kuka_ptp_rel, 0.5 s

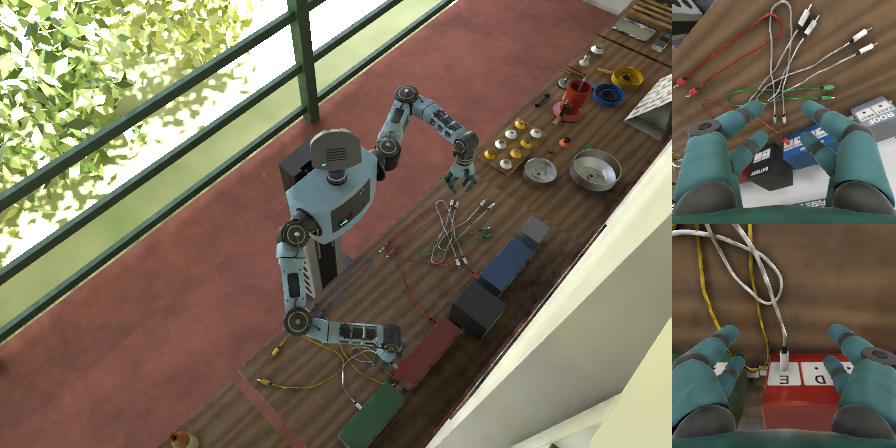R joints 58 43 -73 87 67 -82 -48, 504 -223 871, 1 0 -100, 0 100 0, 88, tips 19 -52 131, 19 52 131, -19 52 131, -19 -52 131. L joints 85 121 -83 131 99 -81 -114, 292 435 1053, 15 -11 -98, 56 83 -1, 37, tips 19 25 132, 19 -28 132, -19 -25 131, -19 26 131. Torso joints 762. Base. Camera 775 -660 2594, -40 35 -85, 71 70 -5

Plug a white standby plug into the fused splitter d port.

R: PTP_REL {A1 0.40, A2 27.89, A3 6.04, A4 29.30, A5 9.53, A6 1.08, A7 -24.48}
R: GRIP(89.1)
L: PTP_REL {A1 -5.41, A2 -4.12, A3 -6.07, A4 -0.96, A5 -11.78, A6 4.57, A7 50.50}
L: GRIP(20.6)
L: SET_thumb({thumb_x 0.0, thumb_y 0.1, thumb_z -0.2})
L: SET_index({index_x 0.0, index_y 2.6, index_z -0.1})
L: SET_middle({middle_x 0.0, middle_y -0.4, middle_z -0.1})
L: SET_ring({ring_x 0.0, ring_y 0.5, ring_z -0.1})
